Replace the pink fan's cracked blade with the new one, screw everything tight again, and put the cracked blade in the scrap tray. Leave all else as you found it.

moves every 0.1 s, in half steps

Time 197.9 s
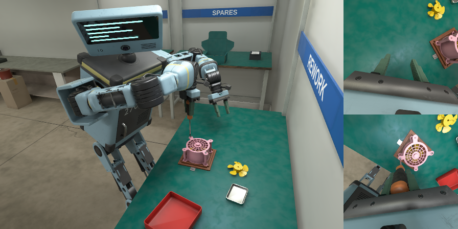C529 R512631490497600498557500418030e474573425 L564657526522587457411500454055e532597623

R499502498501382502500
R501500498501382502500
R502500499501382502500
R502500499498382501500
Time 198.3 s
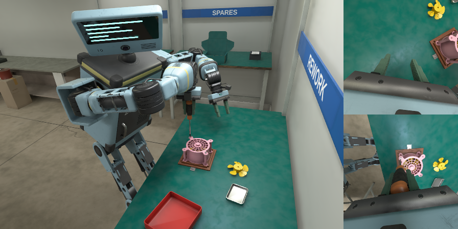C529 R512631489500600497600500490030e475578424 L564657526522587457411500454055e532597623

R502500499499382502500
R502500499501382502500
R502500501501382502500
R502500501499382502500
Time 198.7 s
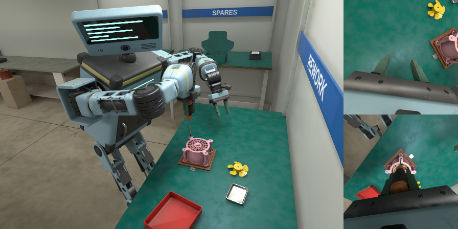C529 R512631489503600498571500570030e475581423 L564657526522587457411500454055e532597623

R502500501499384502500
R503500503501384502500
R501500504501382502500
R501502502501390502500
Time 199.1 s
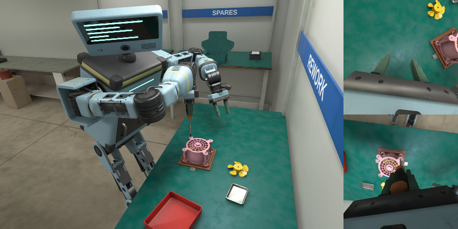C529 R513631490503600501493500600030e475584422 L564657526522587457411500454055e532597623

R500510500498430501500
R500516500498482501500
R500512500500544500500e500494500
R499510498499592498500
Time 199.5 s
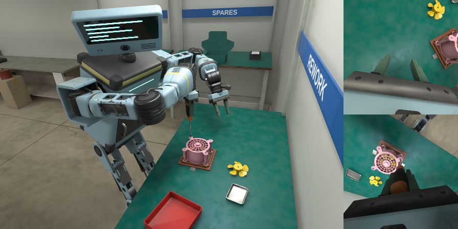C529 R513632490503600501476500597030e475585422 L564657526522587457411500454055e532597623

R499510496499614498500
R499510496499620498500
R499510496500620500500
R497510497499620498500
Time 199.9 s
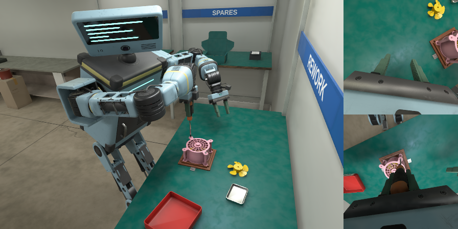C529 R513632490503600499557499582030e475583423 L564657526522587457411500454055e532598623

R497510497499620498500
R497510497500620500500
R497510497498620501500e500484506
R496510499498620501500
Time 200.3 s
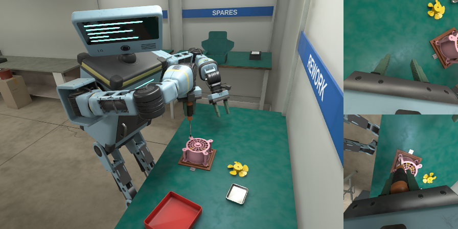C529 R512632489501600498600499510030e475580423 L564657526522587457411500454055e532598623

R496510499498620501500
R496510499498620501500
R498510499500620500500
R498510501500620500500
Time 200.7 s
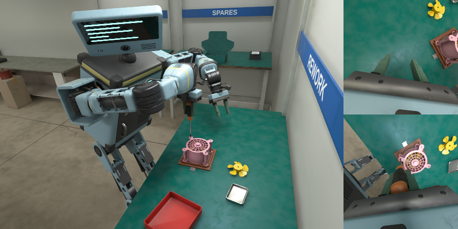C529 R512632490499600498572500430030e475577424 L564657526522587457411500454055e532598623

R498508501498620501500e497482503
R498508501498620501500e497480505
R500508500500620500500e497482503
R500508500500620500500e497484503
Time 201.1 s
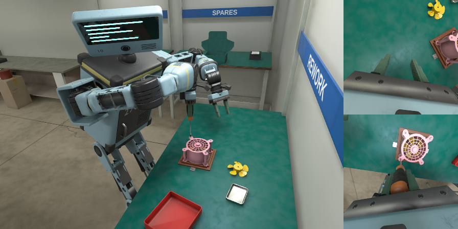C529 R512632490497600501493501400030e474573424 L564658526522587457411500454055e532598623

R500508500500620500500e495478504
R502508499500622500500
R502508499500622500500
R502508499500612500500
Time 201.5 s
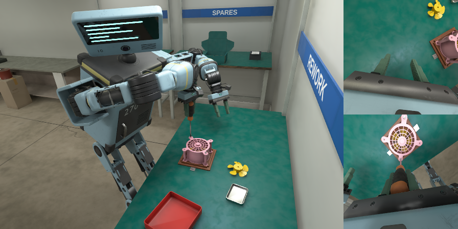C529 R512632491498600503419501441030e472568424 L564657526522587457411500454055e532598623

R502508499498572501500
R500508500498528501500
hold
R499508498
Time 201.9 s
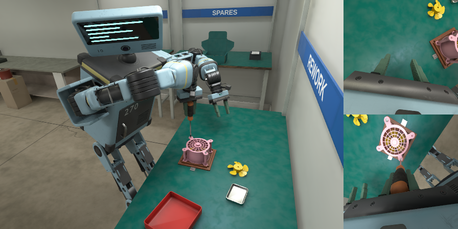C529 R512632491499600503405500469030e472566425 L564657526522587457411500454055e532598623

R499506498
R499498498
R501490498500494500500
R499488498501454502500
R498492499501408502500
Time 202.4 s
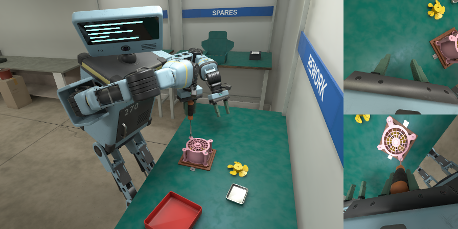C529 R512631490498600503410500456030e472567425 L564657526522587457411500454055e532598623

R496500501501386502500
R498500501499384502500
R498500499498384501500
R498500499500382500500
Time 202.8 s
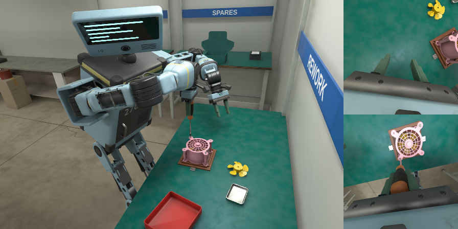C529 R512630490496600501473500404030e474572425 L564657526522587457411500454055e532598623

R498502499501382502500
R499500498499382502500
R501500498499382502500
R499500498501382502500
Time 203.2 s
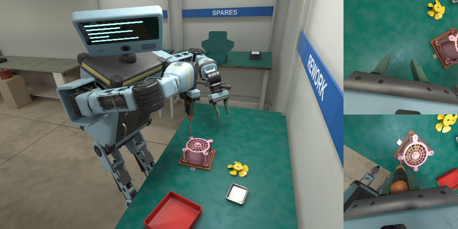C529 R512631490497600498557500418030e475577425 L564657526522587457411500454055e532598623

R499502498501382502500e501510498
R501500498501382502500 L500500500
R503498497499382502500
R502500499499384502500
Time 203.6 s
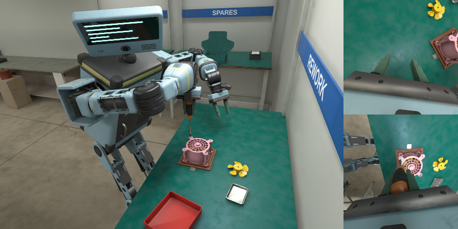C529 R512631489499600496600500490030e475579424 L564657526522587457411500454055e532598623

R502502499501382502500
R502500499501382502500
R502500499499382502500
R502500501499382502500
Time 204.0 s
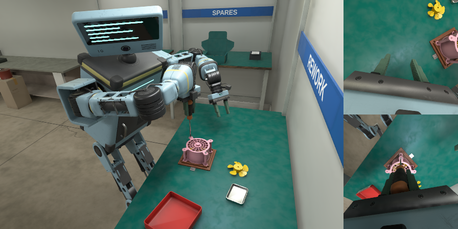C529 R513631489502600497572500570030e475582423 L564657526522587457411500454055e532598623

R503500503501382502500
R503500503501384502500
R501502502499384502500
R501502502499390502500
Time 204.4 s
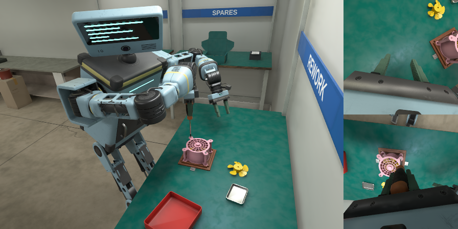C529 R513631489504600500494500600030e475586422 L564657526522587457411500454055e532598623

R501508502500430500500
R501516502500482500500
R499512498500544500500
R499508496499592498500e498486501
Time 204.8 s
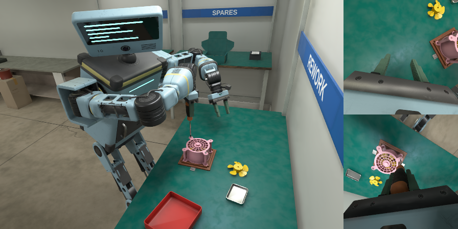C529 R513632490504600501476500597030e475587422 L564657526522587457411500454055e532598623

R499508496499614498500
R499508496499618498500
R499508496498620501500
R499508496498620501500
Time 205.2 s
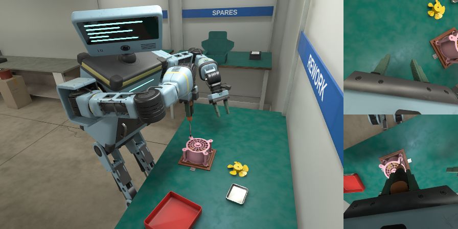C529 R513632489503600499557499582030e475584423 L564658526522587457411500454055e532598623

R496508495498620499500
R494508495498620499500
R495508497498620499500
R498508499498620501500
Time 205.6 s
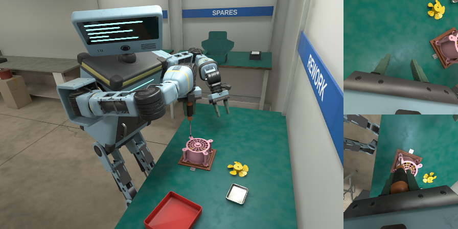C529 R512632489501600497600499510030e476582424 L564657526522587457411500454055e532598623

R498508499498620501500
R498508499498620501500e499484504
R498508499498620501500
R498508499498620501500
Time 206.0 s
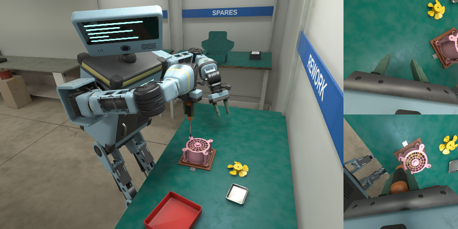C529 R512632490497600498572501430030e475579424 L564657526522587457411500454055e532598623

R498508501498620501500
R498508501498620501500
R498508501498620499500
R500508500499620498500
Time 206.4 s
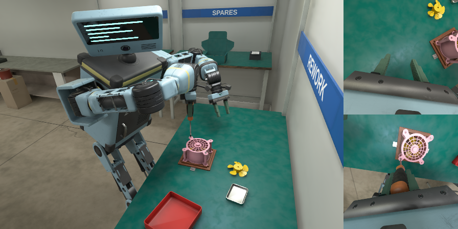C529 R512632490497600501493501400030e474577424 L564657526522587457411500454055e532598623

R502508499500622500500
R502508499500622500500e494478500
R502508499498620501500e493470504
R501508498498612501500e492474500
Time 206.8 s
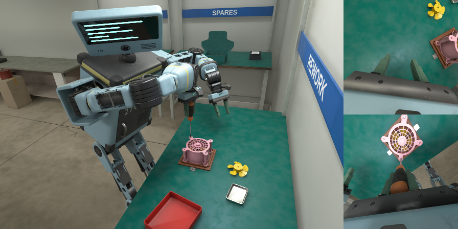C529 R512632491498600504419501441030e473572424 L564657526522587457411500454055e532597623

R501508498498572501500
R501506498498528501500
hold
hold
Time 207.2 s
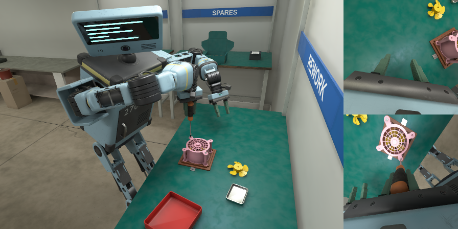C529 R513632491499600504405500469030e472570424 L564657526522587457411500454055e532598623

R499498498500502500500
R499488498500494500500
R498486499500452500500
R498494499501408502500
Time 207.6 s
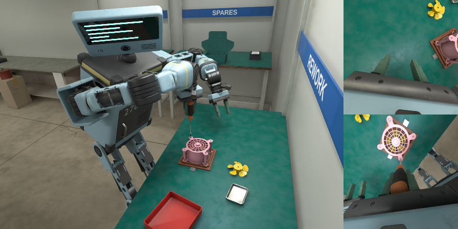C529 R512631490499600504410501456030e472570423 L564657526522587457411500454055e532598623

R498500499499388502500
R498500501499384502500
R498500499500382500500
R498500499501382502500
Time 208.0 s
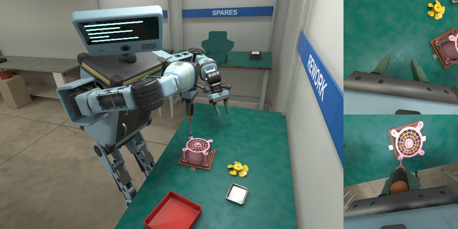C529 R512631490496600502474500404030e474575424 L564657526522587457411500454055e532598623

R498500499501382502500
R498500499501382502500
R499500496499384502500
R501500498498382501500
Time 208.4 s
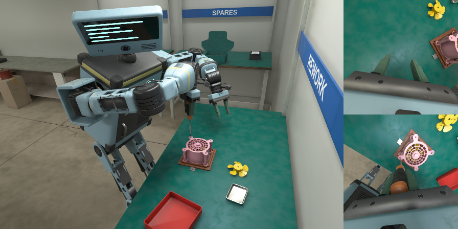C529 R512631489496600498557501418030e475579424 L564657526522587457411500454055e532598623

R501500498501382502500
R501500498501384502500
R501500498501384502500
R502502499501382502500
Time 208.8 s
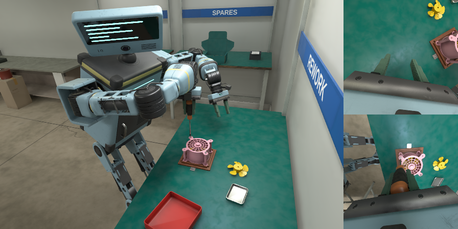C529 R512631489499600496599500490030e476582424 L564657526522587457411500454055e532598623

R504502499499382502500
R502500499499382502500
R502500501501382502500
R502500501501382502500
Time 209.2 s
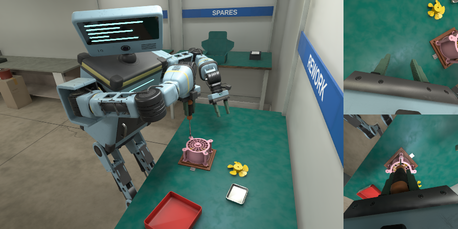C529 R513631489503600497572501570030e476584423 L564657526522587457411500454055e532598623

R502500501501382502500
R503500503499382502500
R501500504499382502500
R501502504500392500500
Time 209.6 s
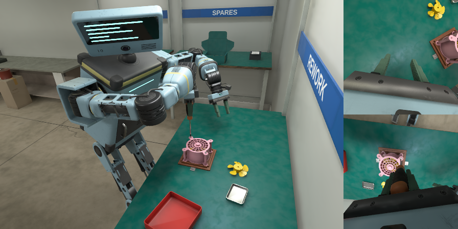C529 R513631489504600500493501600030e476587422 L564657526522587457411500454055e532598623

R501510502500432500500
R500520500500482500500
R499516498500540500500
R499512496500588500500
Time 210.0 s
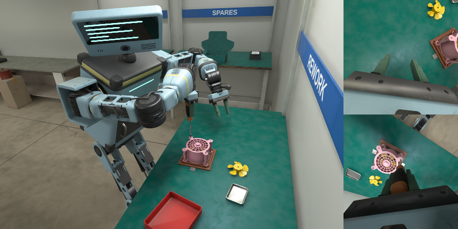C529 R513632490505600501475500597030e475588422 L564657526522587457411500454055e532598623

R499512496500610500500e501488504
R499510496498614501500e502488506
R499510496498614501500e502492506
R496510495498614499500
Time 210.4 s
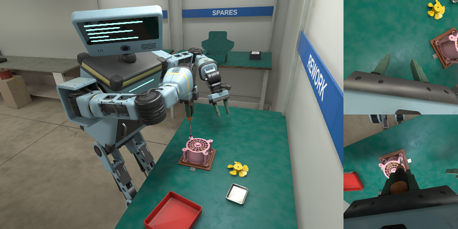C529 R513632489503600498553500585030e476586423 L564657526522587457411500454055e532598623

R496510495498614499500
R497510497498614501500
R497510497498614501500
R495510497498616501500
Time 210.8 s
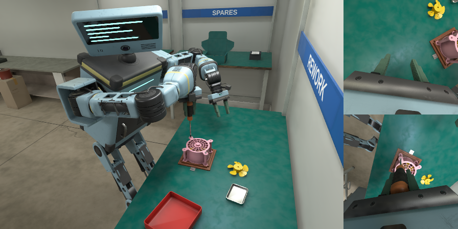C529 R512632489501600497598500519029e476584424 L564657526522587457411500454055e532598623

R495510497498616501500
R496510499498616501500
R496510499498616501500
R498510501498616501500
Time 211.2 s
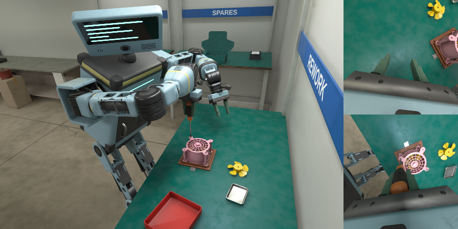C529 R512632489498600498581500441029e476583424 L564657526522587457411500454055e532598623

R498510501499618502500
R498510501501612502500e498490499
R498510499501574502500
R498510499499532502500
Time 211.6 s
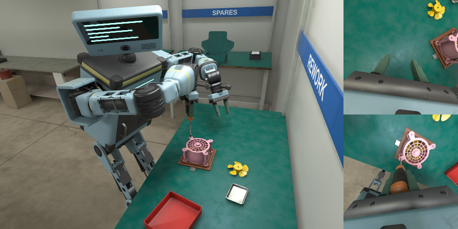C529 R512632490497600500525501403029e475581424 L564657526522587457411500454055e532597623

hold
hold
R499508496499498502500
R499506496499492502500
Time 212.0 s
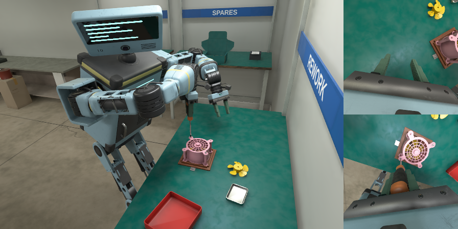C529 R512632490497600500524501403029e475581424 L564657526522587457411500454055e532597623

R499498498499494502500
R498488499
R498476499
R503470495498494501500
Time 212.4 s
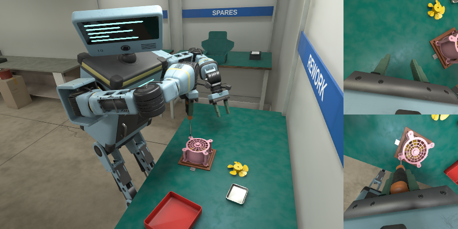C529 R512630490496600499527501404029e475579424 L564657526522587457411500454055e532597623

R513476469500460500500
R526486440502424499500
R532494426502408501500
R534494425500406500500
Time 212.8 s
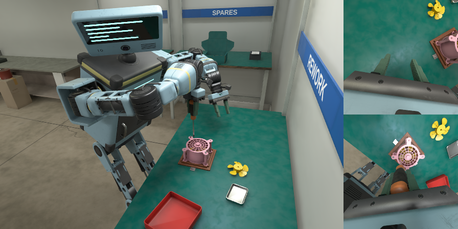C529 R516627479497600499567501426029e473580419 L564657526522587457411500454055e532597623

R533496429498406501500
R533500431498406501500
R533504431499406502500
R533506431499406502500
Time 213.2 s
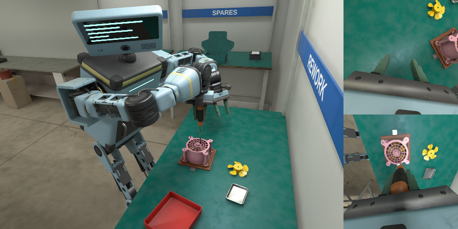C529 R523626464499600497599501486029e469583413 L564657526522587457411500454055e532597623

R528506441499402502500
R517506468501394502500
R508504491501386502500
R502504501500382500500
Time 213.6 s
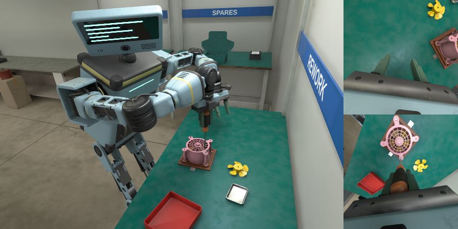C529 R527628456501600497581501559029e468585410 L564657526522587457411500454055e532597623

R501504502500382500500
R499504502501382502500
R499502502498400501500
R499502502500446500500
